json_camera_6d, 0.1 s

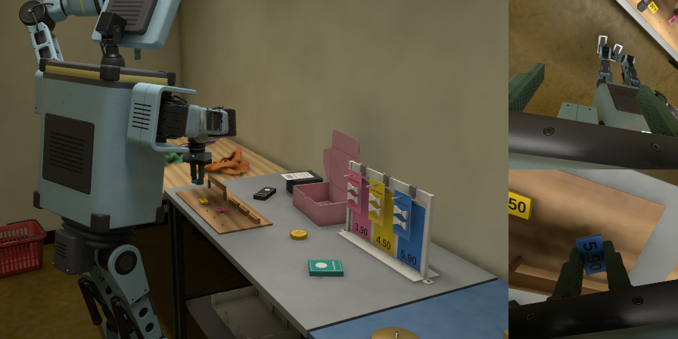R -221 44 2235, 0 96 28, -82 -16 55, 25. L -455 -408 2040, 0 96 29, 77 18 -61, 110. Base. Camera 747, 0 -96 -28
{"right": {"position": [-0.221, 0.044, 2.235], "rotation": [-0.572, 0.229, -0.787, -0.820, -0.163, 0.549], "gripper": 0.025}, "left": {"position": [-0.455, -0.408, 2.040], "rotation": [0.637, -0.220, 0.739, 0.771, 0.182, -0.611], "gripper": 0.110}, "base": [0.000, 0.000, 0.000]}

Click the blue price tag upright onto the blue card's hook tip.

{"right": {"position": [-0.223, 0.044, 2.235], "rotation": [-0.573, 0.231, -0.787, -0.820, -0.161, 0.549], "gripper": 0.000}, "left": {"position": [-0.458, -0.408, 2.040], "rotation": [0.637, -0.222, 0.738, 0.771, 0.180, -0.611], "gripper": 0.110}, "base": [-0.028, 0.025, -0.092]}
